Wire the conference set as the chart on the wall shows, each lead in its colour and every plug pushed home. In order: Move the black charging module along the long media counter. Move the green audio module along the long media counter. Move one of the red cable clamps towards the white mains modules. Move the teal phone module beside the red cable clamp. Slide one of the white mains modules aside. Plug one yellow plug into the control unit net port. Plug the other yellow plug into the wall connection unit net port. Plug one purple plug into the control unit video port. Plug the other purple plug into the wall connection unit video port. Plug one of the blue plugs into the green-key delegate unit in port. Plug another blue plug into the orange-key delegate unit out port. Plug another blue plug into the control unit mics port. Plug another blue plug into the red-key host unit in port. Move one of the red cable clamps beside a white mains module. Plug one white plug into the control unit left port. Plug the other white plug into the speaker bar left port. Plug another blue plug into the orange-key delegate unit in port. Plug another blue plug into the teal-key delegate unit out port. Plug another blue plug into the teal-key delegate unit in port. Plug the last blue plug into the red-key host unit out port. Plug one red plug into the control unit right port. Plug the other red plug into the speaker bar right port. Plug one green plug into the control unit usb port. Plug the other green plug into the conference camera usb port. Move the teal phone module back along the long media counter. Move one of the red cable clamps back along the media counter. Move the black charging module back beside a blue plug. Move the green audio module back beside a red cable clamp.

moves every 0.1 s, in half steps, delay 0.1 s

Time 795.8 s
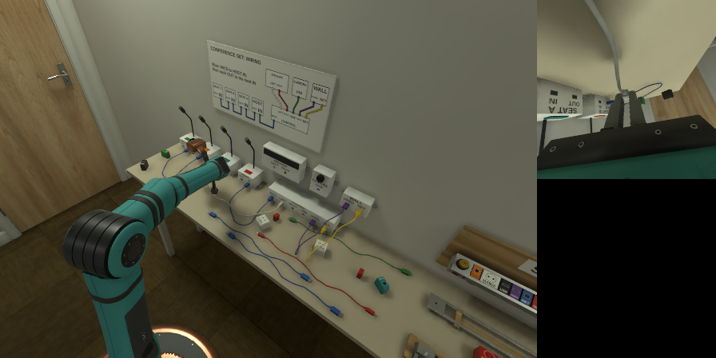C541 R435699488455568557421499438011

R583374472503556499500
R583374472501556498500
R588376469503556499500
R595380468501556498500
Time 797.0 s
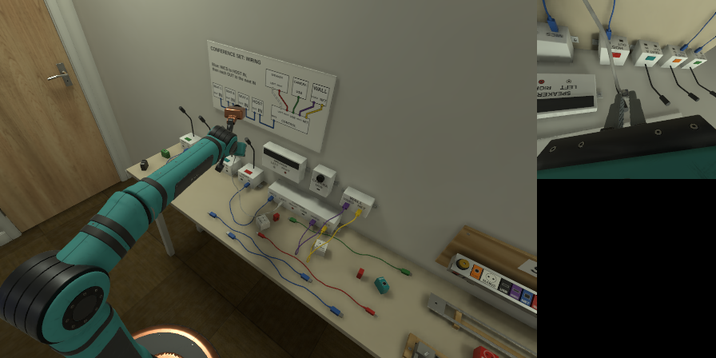C541 R481653473514568572402499520011

R608578464501556498500
R600600471498554499500
R590602489498544499500
R578594506498534499500
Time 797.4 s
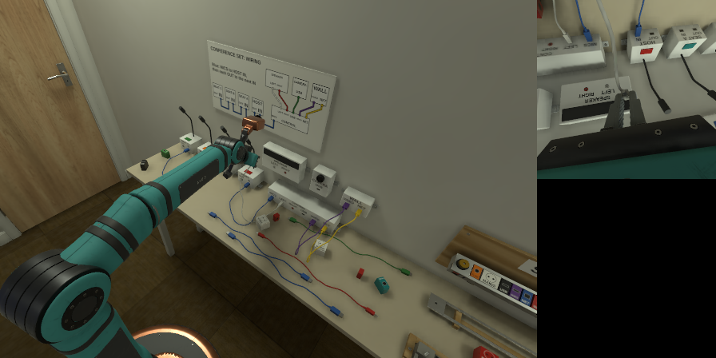C541 R498662467534568565412499547011

R557570518
R538546521
R520524515501504498500
R512510508
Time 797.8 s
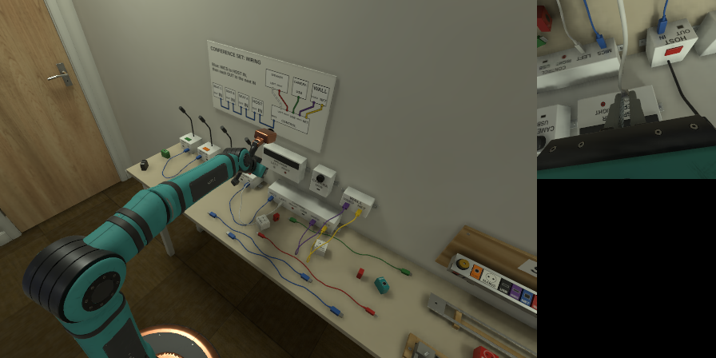C541 R509674469543568559420499560011

R507504504
R504502501
hold
hold
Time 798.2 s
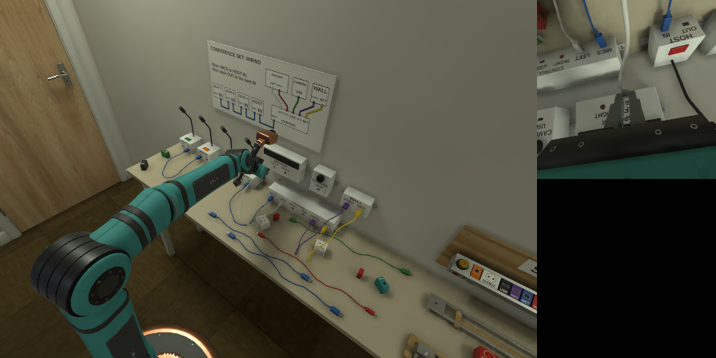C541 R510676470544568559420500560011

hold
R503500499
R506500502497500501500
R510502503497502503500
R511502506494502504500
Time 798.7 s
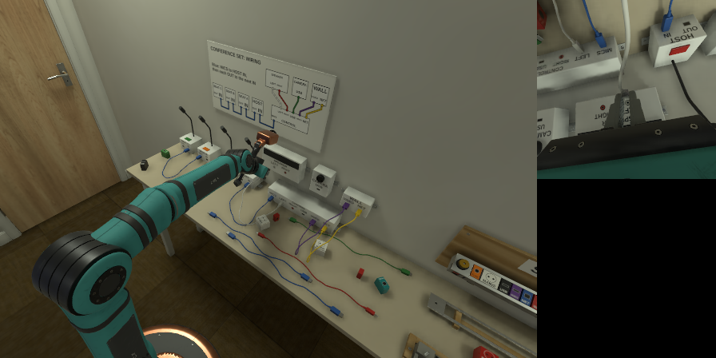C541 R511676471544568558420500560011

R511502506
R511500504495500503500
R511500504495500503500
R513500506
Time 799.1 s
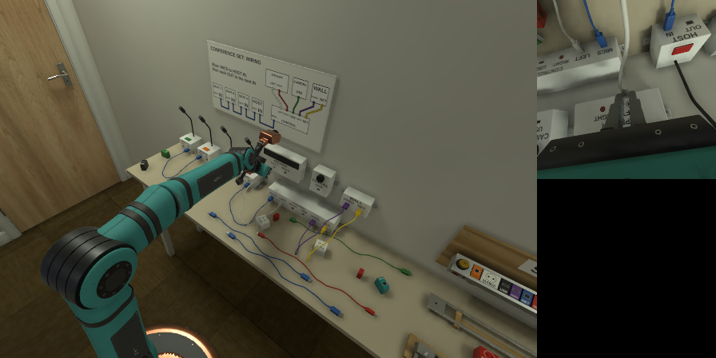C541 R512677472543571556421500561011

R512500508
R511500510499500502500
R510498509
R510496509
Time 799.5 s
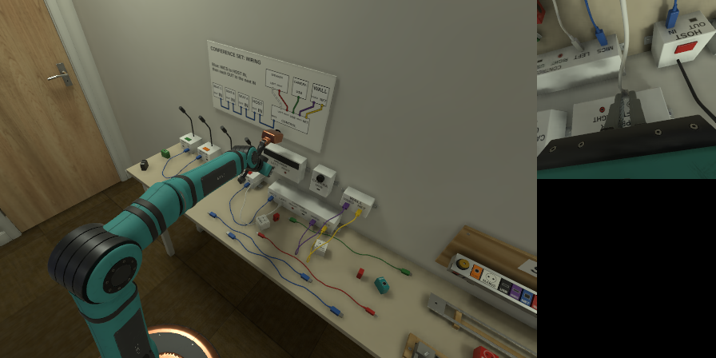C541 R514678474542572555421500561011

R510496509500500500500
R509496511
R508498509
hold
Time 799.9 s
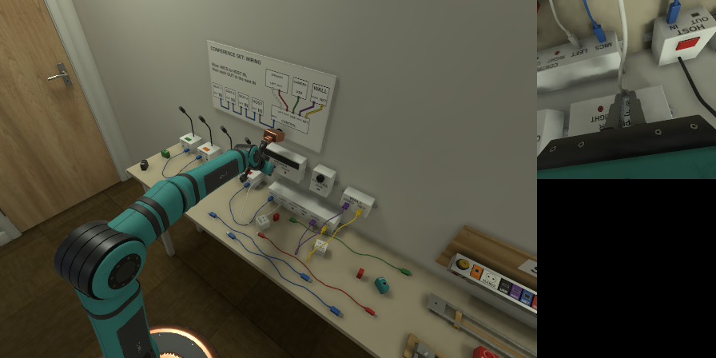C541 R516678475542572555421500561011

R499496497
hold
hold
hold
hold
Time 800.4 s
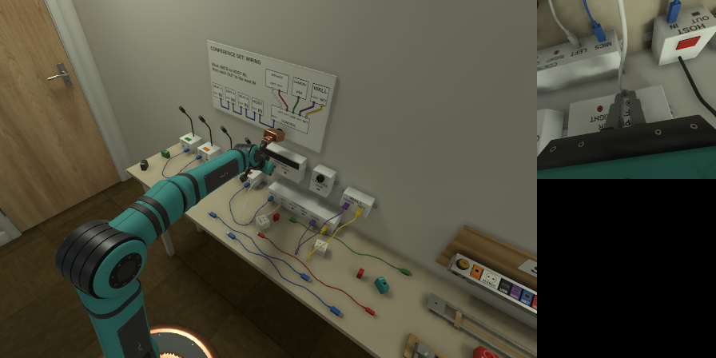C541 R516677476542572555421500561011

hold
R501498498
hold
R502498501
R503498503
R506498506
R510498509
R511498512
R512498514
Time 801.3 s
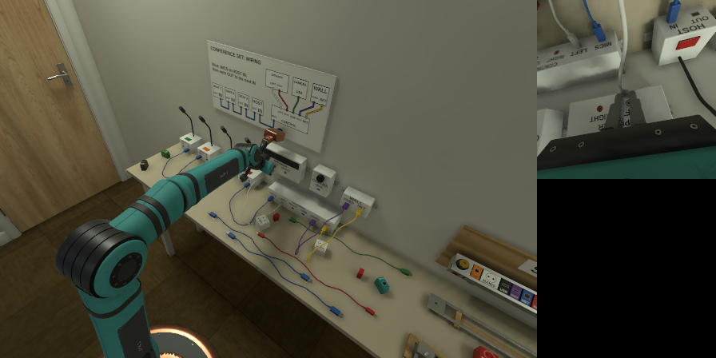C541 R516677476542573554421500561011

R513498517
hold
R511502512
R508504509
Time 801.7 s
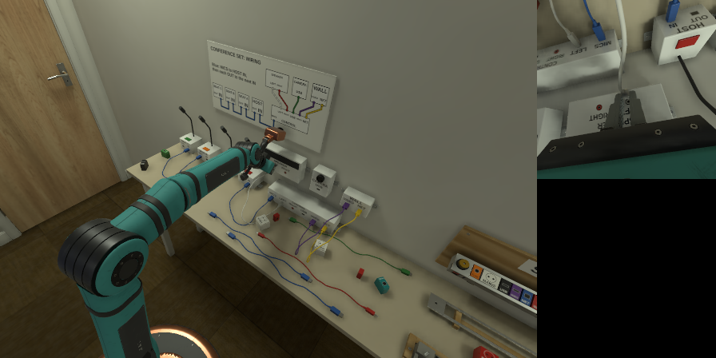C541 R516677476541574554421500561011

hold
hold
R505504504
hold
R503504503
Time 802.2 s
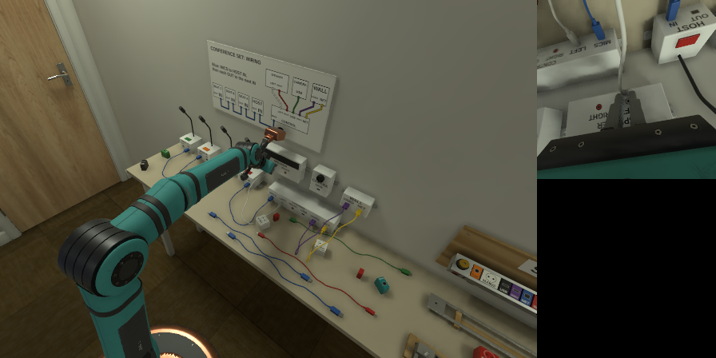C541 R516677476541573554421500561011

hold
hold
hold
R499496497500500500500
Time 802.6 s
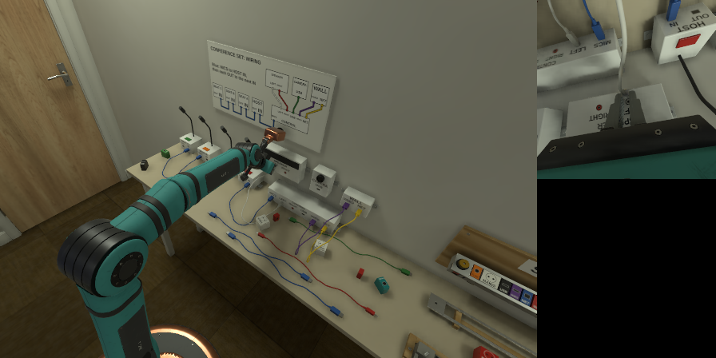C541 R516677476542573555421500561011

hold
hold
hold
R499496497
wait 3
R499496496500500500510
R499496496500500500505
hold
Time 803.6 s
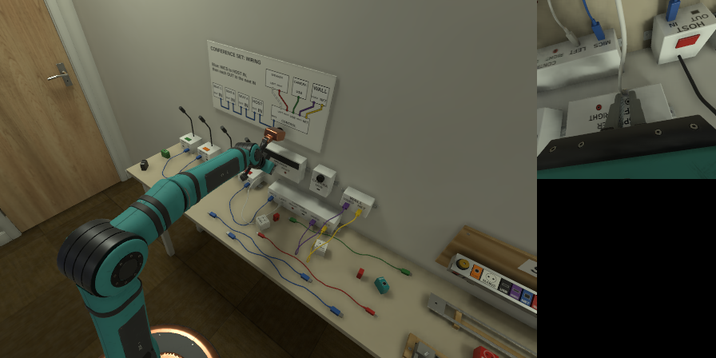C541 R516677476542573555421500561012

R501500498
R504502501
R504504501503500499500
R502502501
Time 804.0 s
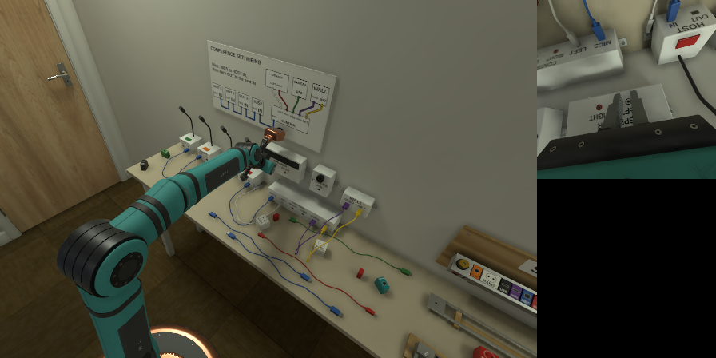C541 R516677476542573554421500561016

R499500497
hold
R499496496500500500500
R499496497500500500484
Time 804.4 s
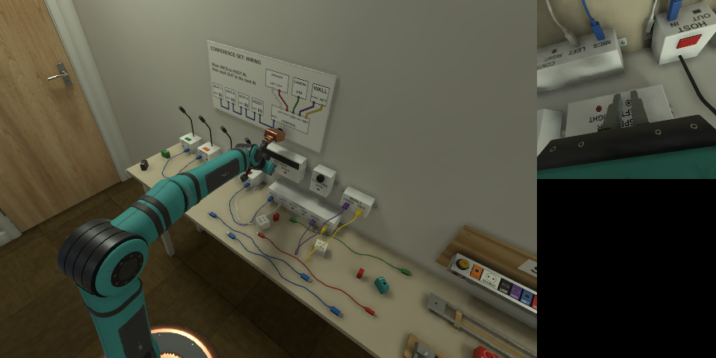C541 R516678476542572555421500561016

hold
hold
hold
hold
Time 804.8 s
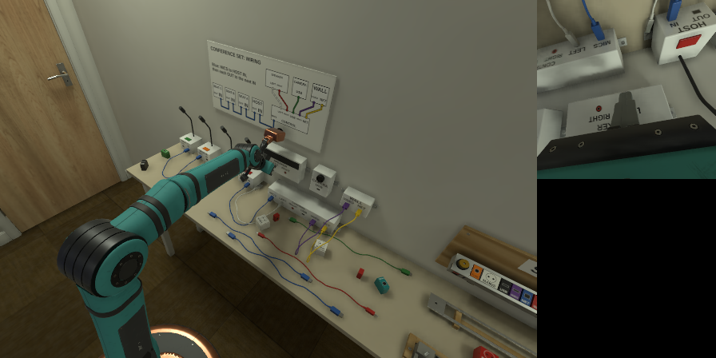C541 R516678476542572555421500561000

hold
R501498496500500500515
hold
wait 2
R497498495
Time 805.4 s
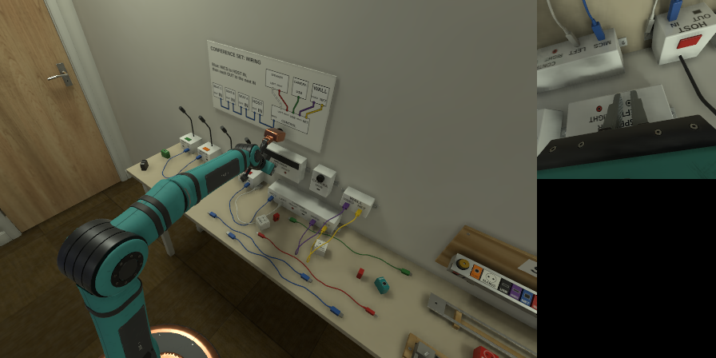C541 R516678476542572555421500561015

R491506489500504500500
R481516479503508499500
R469532465503514499500
R459544451503518497500
R448556439504522495500
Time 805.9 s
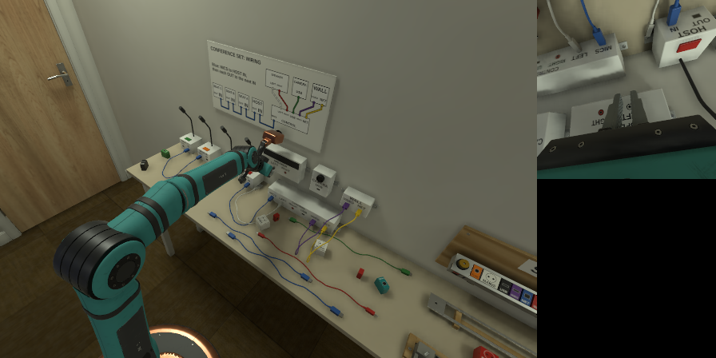C541 R514680474544572554423500563015

R442564433504524495500
R444566438504522495500
R455558445503518497517
R470546463503512499500
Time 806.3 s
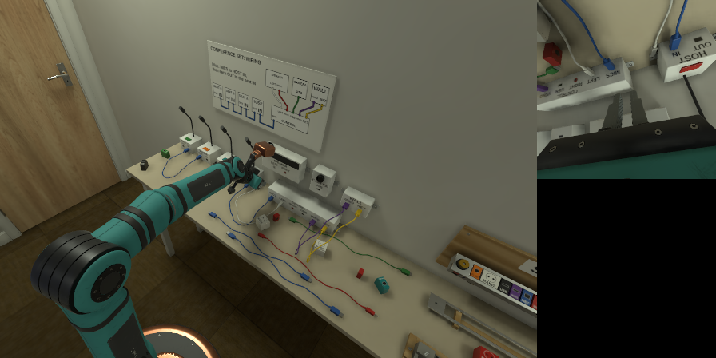C541 R506689465552569550431500572015

R482534477503508499500
R491520489
R496512492500502500500
R497504495
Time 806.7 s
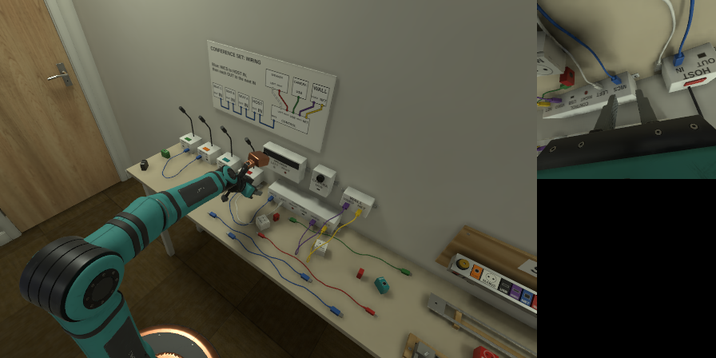C541 R503696461555568548435500576032

R499502496
hold
hold
hold
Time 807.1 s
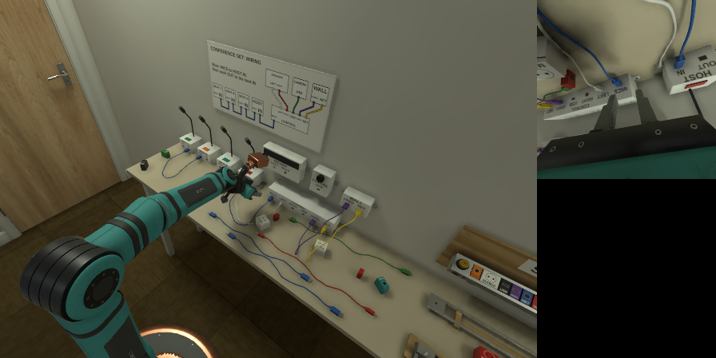C541 R502697460555568548435500576032

R499498497500500500486
R496498499499496502500
R492500499497490503500
R484502499494480504500
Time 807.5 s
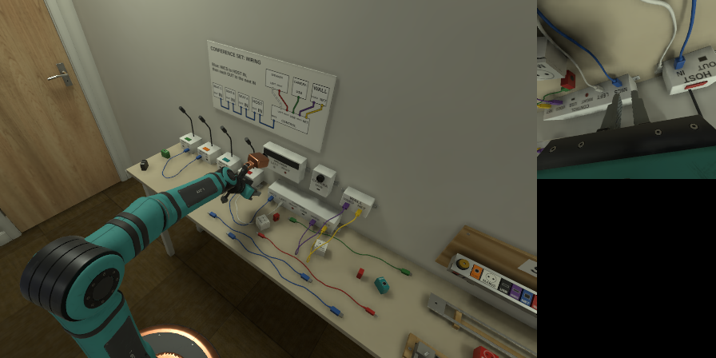C541 R502697460555569548434500575018

R477504499491472508500
R471508499491464510500
R466510500488458511500
R465510499488454511500
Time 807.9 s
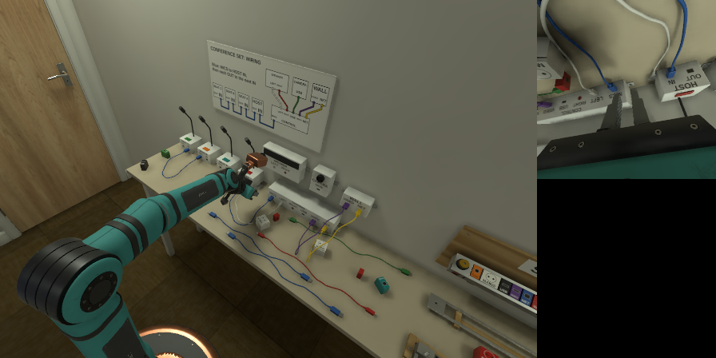C541 R499698461545573552424501565018

R465510499486452510500
R463508498484452510500
R463508498484450510500
R461508498483450507500
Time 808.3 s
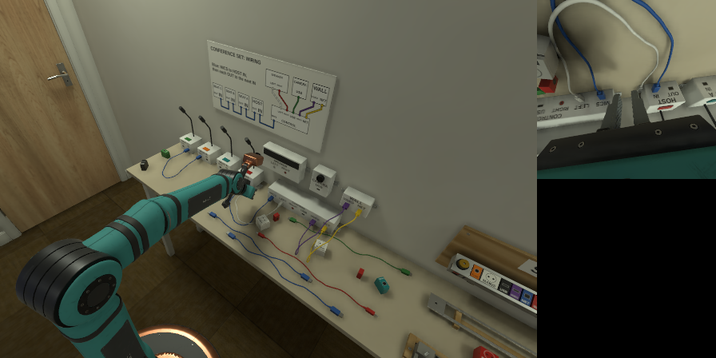C541 R493700461528579555411501545018

R461508498485450508500
R461510496484450505500
R461510496484452505500
R464510495482452505500
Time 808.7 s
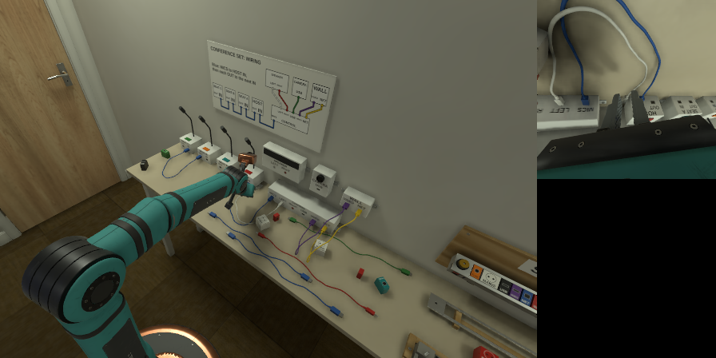C541 R488702460511584552402501520018

R464508495482452503500
R466508493480452502500
R467510491481452500500
R471508493484458499500
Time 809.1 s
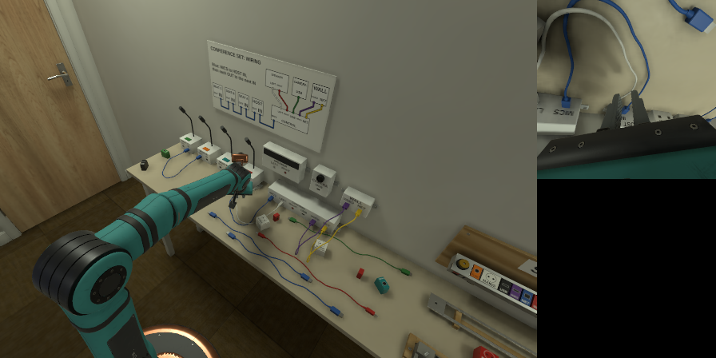C541 R482704460498589545400500495018

R475506494488464498500
R483504494492474499500
R489502496494482500500
hold
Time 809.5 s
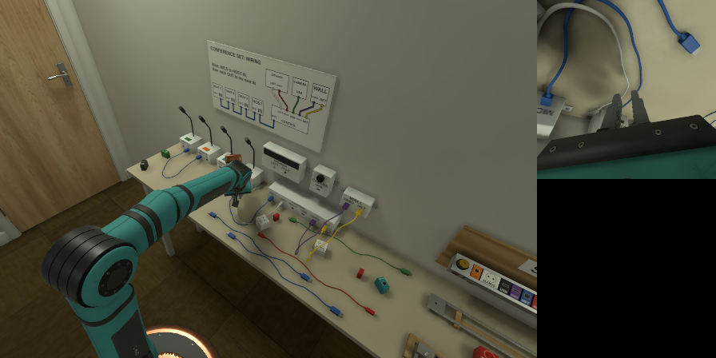C541 R479705459491592538403501476018

R496498499
R497498497498498499500
hold
hold
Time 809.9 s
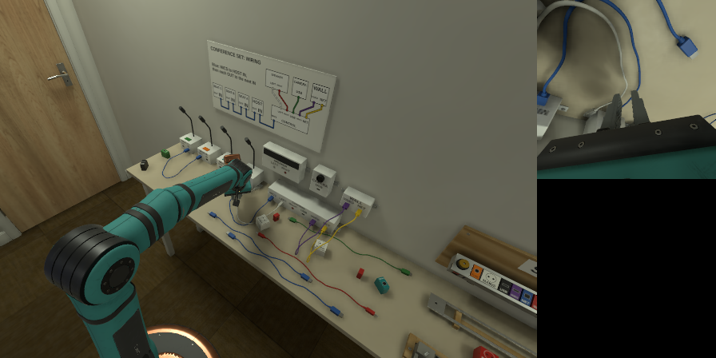C541 R478706459490593536404500473018

hold
R497510503
R496524507502498501500
R494544511
R494552511
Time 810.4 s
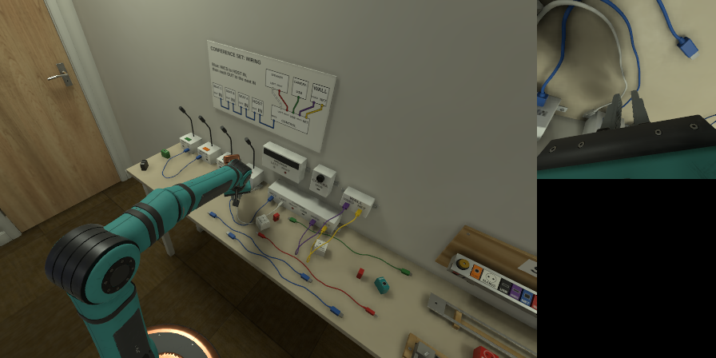C541 R478707460490593536404500473018

R496548507
R497538503
R500524500
R501514498
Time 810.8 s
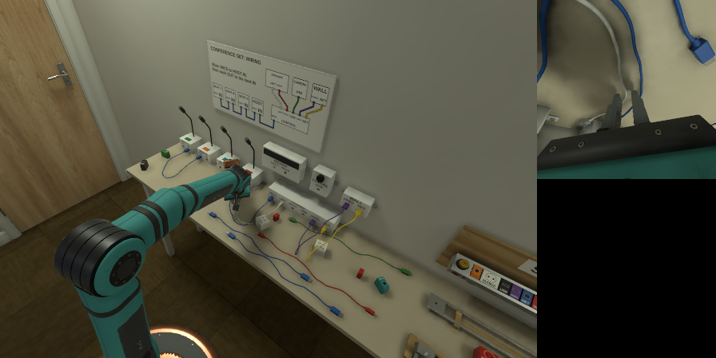C541 R477715461490593536404500472018

R501506498
hold
hold
R501498498500500500482
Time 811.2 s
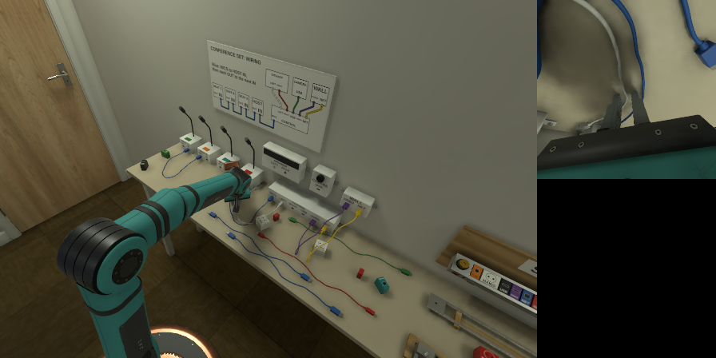C541 R477717461490593536404500472018

hold
hold
hold
R499494496500502500500
R500488494500508500500
